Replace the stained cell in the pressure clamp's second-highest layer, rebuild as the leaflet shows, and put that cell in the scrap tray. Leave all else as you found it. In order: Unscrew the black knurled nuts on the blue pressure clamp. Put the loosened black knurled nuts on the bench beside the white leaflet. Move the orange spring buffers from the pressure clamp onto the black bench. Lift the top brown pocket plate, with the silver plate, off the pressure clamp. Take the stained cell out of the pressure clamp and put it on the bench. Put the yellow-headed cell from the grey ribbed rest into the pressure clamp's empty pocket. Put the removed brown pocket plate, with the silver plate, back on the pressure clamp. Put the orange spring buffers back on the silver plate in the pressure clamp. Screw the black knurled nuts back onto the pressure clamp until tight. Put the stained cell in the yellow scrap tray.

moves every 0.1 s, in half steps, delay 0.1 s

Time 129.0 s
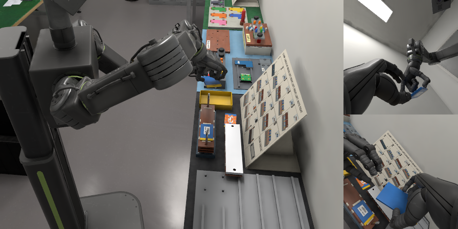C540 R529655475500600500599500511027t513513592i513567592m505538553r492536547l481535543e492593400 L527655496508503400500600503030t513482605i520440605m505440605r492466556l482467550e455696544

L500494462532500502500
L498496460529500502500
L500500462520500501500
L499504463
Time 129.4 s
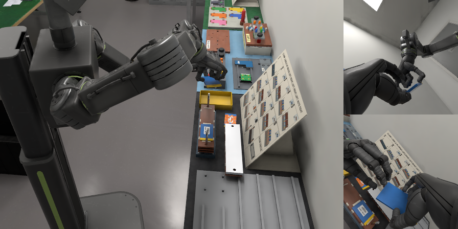C540 R529655475500600500599500511027t513513592i513567592m505538553r492536547l481535543e492593400 L527655490507519402498598519030t513482605i520440605m505440605r492466556l482467550e457694547

L500504464
L499504469
L500502477
hold
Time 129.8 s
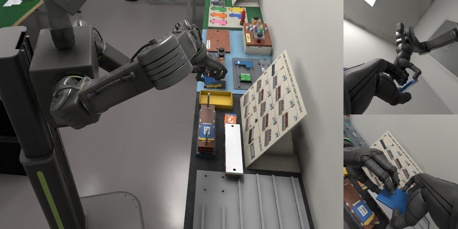C540 R529655475500600500599500511027t513513592i513567592m505538553r492536547l481535543e492593400 L528656484507522403498598522030t513482605i520440605m505440605r492466556l482467550e458693545

hold
L497500498
hold
Rt501512496
hold
L497500500494500501500
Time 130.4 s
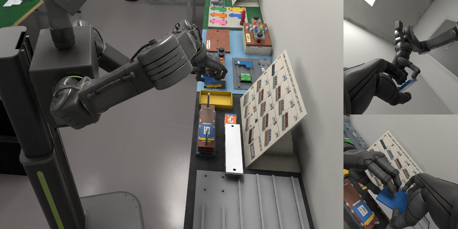C540 R529655475500600500599500511027t513513592i513567592m505538553r492536547l481535543e492593400 L528656483507522403498598522030t513482605i520440605m505440605r492466556l482467550e459694545

L499500502487500500500
L499504502476500498500e493514474
L499506502467500497500
L497508500461500497500
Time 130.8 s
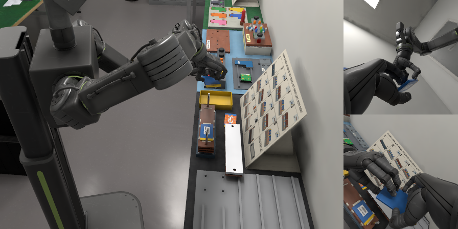C540 R529655475500600500599500511027t514513592i513567592m505538553r492536547l481535543e492593400 L528656484507516402498599516030t513482605i520440605m505440605r492466556l482467550e458695543

L498508499460500496500
L497506498464500497500
L497504498471500498500
hold
